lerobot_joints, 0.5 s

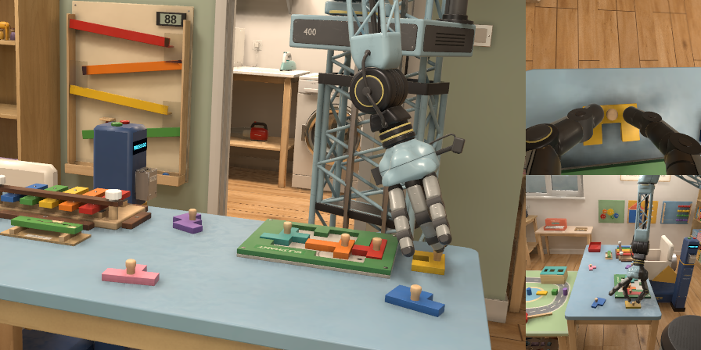R joints -27 60 11 117 -63 -19 75, 464 440 53, -6 47 -88, 95 30 10, 23, tips 0 -24 176, 30 125 157, 0 22 178, -30 124 157. Torso joints 674. Camera 1534 885 388, -77 -60 -21, -62 78 6
{"j1.pos": -26.8, "j2.pos": 59.9, "j3.pos": 10.6, "j4.pos": 117.4, "j5.pos": -62.7, "j6.pos": -18.7, "j7.pos": 75.3, "grip.pos": 15, "thumb_x.pos": 0.0, "thumb_y.pos": -24.0, "thumb_z.pos": 176.1, "index_x.pos": 30.3, "index_y.pos": 124.5, "index_z.pos": 156.8, "middle_x.pos": 0.0, "middle_y.pos": 22.0, "middle_z.pos": 177.7, "ring_x.pos": -30.3, "ring_y.pos": 124.3, "ring_z.pos": 157.0, "t1.pos": 674.3}

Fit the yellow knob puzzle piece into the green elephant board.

{"j1.pos": -27.7, "j2.pos": 61.5, "j3.pos": 9.7, "j4.pos": 116.4, "j5.pos": -61.1, "j6.pos": -19.7, "j7.pos": 73.8, "grip.pos": 14, "thumb_x.pos": 0.0, "thumb_y.pos": -21.9, "thumb_z.pos": 176.1, "index_x.pos": 30.3, "index_y.pos": 124.4, "index_z.pos": 157.4, "middle_x.pos": 0.0, "middle_y.pos": 20.6, "middle_z.pos": 177.7, "ring_x.pos": -30.3, "ring_y.pos": 124.3, "ring_z.pos": 157.0, "t1.pos": 674.4}
